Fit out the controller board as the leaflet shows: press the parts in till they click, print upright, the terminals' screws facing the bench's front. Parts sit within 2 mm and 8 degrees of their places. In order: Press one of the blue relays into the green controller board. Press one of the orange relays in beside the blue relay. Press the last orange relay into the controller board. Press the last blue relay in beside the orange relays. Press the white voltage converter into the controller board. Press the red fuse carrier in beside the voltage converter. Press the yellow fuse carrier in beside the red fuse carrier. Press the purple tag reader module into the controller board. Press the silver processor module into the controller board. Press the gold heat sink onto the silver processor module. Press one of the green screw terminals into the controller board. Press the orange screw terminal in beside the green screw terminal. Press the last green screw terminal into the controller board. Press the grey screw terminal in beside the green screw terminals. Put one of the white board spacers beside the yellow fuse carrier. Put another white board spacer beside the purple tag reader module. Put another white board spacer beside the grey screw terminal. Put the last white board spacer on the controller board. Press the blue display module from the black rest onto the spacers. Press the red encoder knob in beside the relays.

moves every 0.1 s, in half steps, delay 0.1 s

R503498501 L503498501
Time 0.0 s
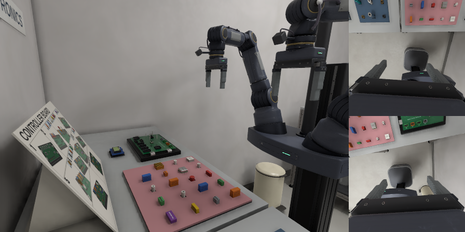C512 R545515472500600500465500594110e599453529 L583517386500600500465500594110e661452390

B504501500
B513505500
B525510500
B538515500
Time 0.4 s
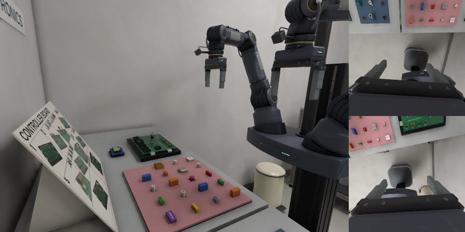C512 R543515470500600500465500594110e597453527 L581516385500600500465500594110e659452389

B549518500
L497502497 B556521499
B559522499
B561523499
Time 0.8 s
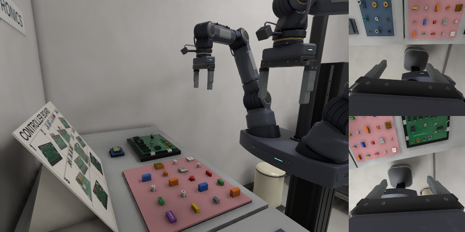C512 R526515456500600500465500594110e582453514 L564517370500600500465500594110e644452376

B559522500
B553520500
B544517500
B533513500
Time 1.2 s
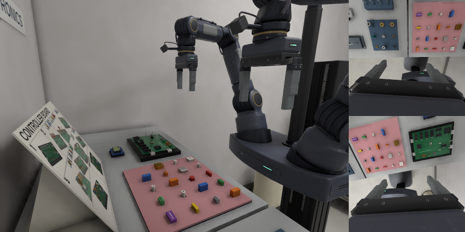C512 R507515439500600500465500594110e563453498 L545517353501600500465500594110e625452359

B521508500
hold
hold
hold
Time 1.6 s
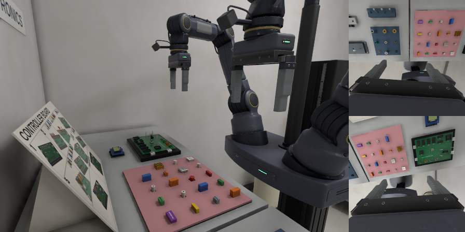C512 R501515434500600500465500594110e556453491 L539517348500600500465500594110e618452352

hold
hold
hold
hold
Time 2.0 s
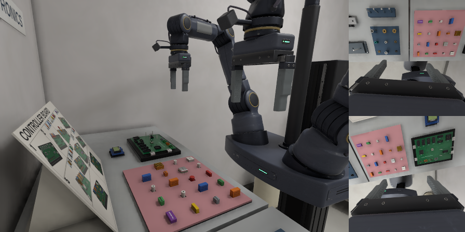C512 R502515434500600500465500594110e556453491 L539517348500600500465500594110e617452352

R497504492500498500460 L506492492
R490512482500498500460 L510482480
R477526463500496500460 L518466458
R466536448 L524452444
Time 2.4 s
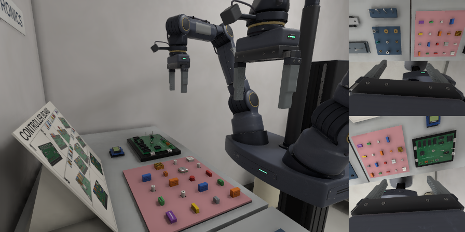C512 R500517432500600500464500593110e554454490 L540514346500600500465500594110e618452352

R457548434500496500500 L529444434
R455556428500496500460 L525448437
R453564429499496503460 L522460451
R457566432499498503460 L513476470
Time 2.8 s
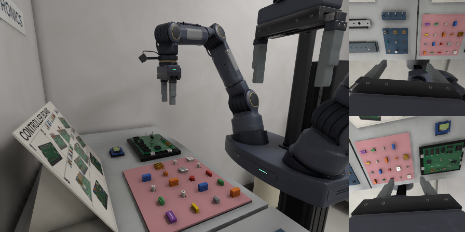C512 R492526420501600501462500592071e542458479 L545505334500600500465500594110e621453352

R458570438498498501460 L508488487
R460576437498496501470
R463582445
R467586450499496503500 L501498504
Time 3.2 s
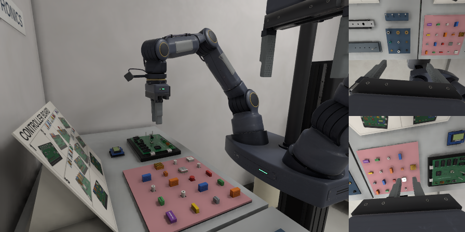C512 R482543405501600500459500591029e530465466 L546502330500600500465500594110e621453352

R471592457
R475594464
R482600472500496500500
R487596481
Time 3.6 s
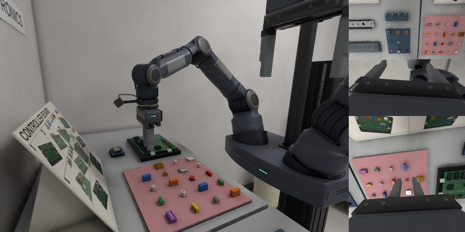C512 R476562396500600500458500591029e522475455 L546502330500600500465500594110e621453352

R493580492498496501500
R497562499
R501544502499498503500
R503526501
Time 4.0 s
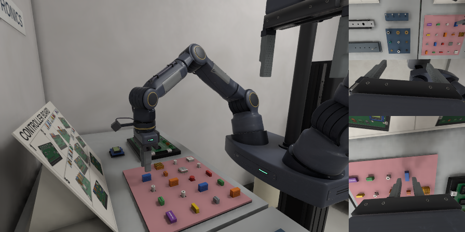C512 R474578394500600500456500590029e516484450 L546502330500600500465500594110e621453352

R503510501
R501502502
hold
hold
hold
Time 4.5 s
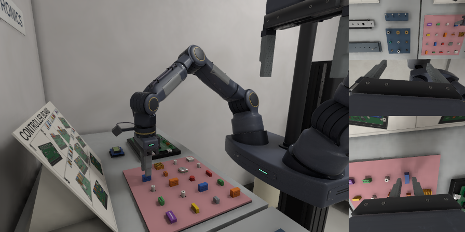C512 R474581394500600500455500590029e516485450 L546502330500600500465500594110e621453352

hold
L503498503
R503496501
L503496503
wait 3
R501510504
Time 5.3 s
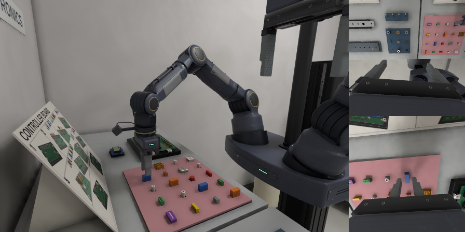C512 R474580394500600500455500590029e516485450 L547501330500600500465500594110e621453352

R501520504
R501526504
R501524502499502498500
R501516502
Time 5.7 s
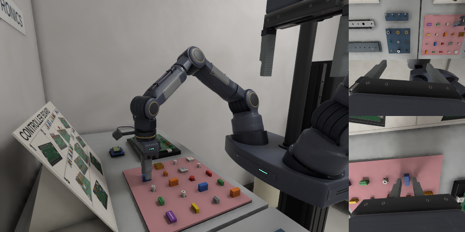C512 R474584394500600500456500590029e515486449 L547501330500600500465500594110e621453352

R501508502500500500500
hold
hold
R503498501500500500471
hold
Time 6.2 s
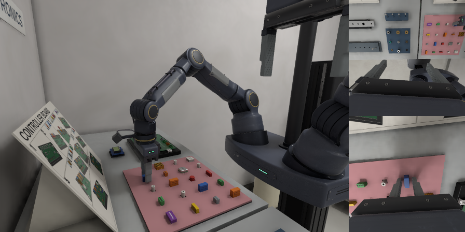C512 R474586394500600500456500590029e514488449 L547501330500600500465500594110e621453352

hold
hold
hold
hold
hold
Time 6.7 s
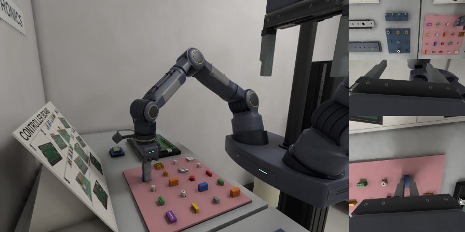C512 R474586394500600500456500590012e514488449 L547501330500600500465500594110e621453352

hold
R501484502e499498509
R501468504
R499454517
R497450535
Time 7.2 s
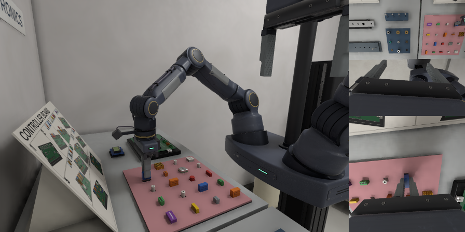C512 R474582394500600500456500590012e514487450 L546501330500600500465500594110e621453352

R493454561
R490462583
R486474599
R486484604
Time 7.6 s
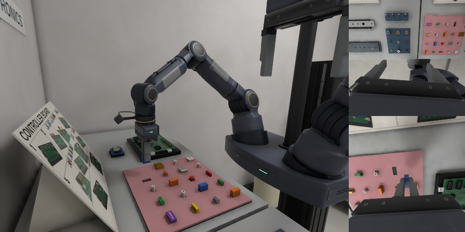C512 R472574408500600500456500590012e517479459 L547501330500600500465500594110e621453352

R486492604
R486496604
R486498606
R486500599
